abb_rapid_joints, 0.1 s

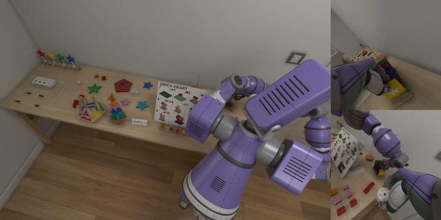R joints 65 38 -22 119 74 -93 7, 443 -111 1002, -17 14 -98, 66 75 -1, 35, tips 15 22 124, 24 72 125, 7 72 125, -10 43 56. L joints 112 3 -121 51 80 -96 142, 592 140 853, 0 9 -100, 3 -100 -9, 1, tips 15 -38 125, 24 -53 126, 6 -53 125, -10 -40 66. Torso joints 431. Base. Camera -447 62 1909, 49 33 -80, 58 -81 2
T_ROB_R: MoveAbsJ [64.6,38.2,-22.3,118.9,74.4,-92.9,7.0], vmax, fine, tool0;
T_ROB_R: g_MoveTo 34.9;
T_ROB_R: Set_thumb [15.5,21.9,124.0];
T_ROB_R: Set_index [23.9,71.8,125.2];
T_ROB_R: Set_middle [6.6,71.9,125.2];
T_ROB_R: Set_ring [-10.1,43.4,55.9];
T_ROB_L: MoveAbsJ [111.7,2.8,-120.8,50.6,79.7,-96.4,141.6], vmax, fine, tool0;
T_ROB_L: g_MoveTo 0.6;
T_ROB_L: Set_thumb [15.3,-37.7,124.9];
T_ROB_L: Set_index [24.1,-53.1,125.7];
T_ROB_L: Set_middle [6.1,-53.4,125.4];
T_ROB_L: Set_ring [-9.9,-40.4,66.1];
Set_torso [431.3];
Set_base [0.0,0.0,0.0];

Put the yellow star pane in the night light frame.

T_ROB_R: g_MoveTo 19.9;
T_ROB_R: Set_thumb [16.7,38.9,120.3];
T_ROB_R: Set_index [22.6,62.8,123.3];
T_ROB_R: Set_middle [5.7,63.9,122.6];
T_ROB_L: MoveAbsJ [115.9,4.9,-118.9,55.4,80.5,-99.8,142.0], vmax, fine, tool0;
T_ROB_L: g_MoveTo 0.0;
T_ROB_L: Set_thumb [15.3,-43.2,122.9];
T_ROB_L: Set_index [23.7,-50.4,125.1];
T_ROB_L: Set_middle [6.0,-52.1,124.8];
T_ROB_L: Set_ring [-9.9,-40.4,65.0];
Set_base [0.0,0.1,0.0];
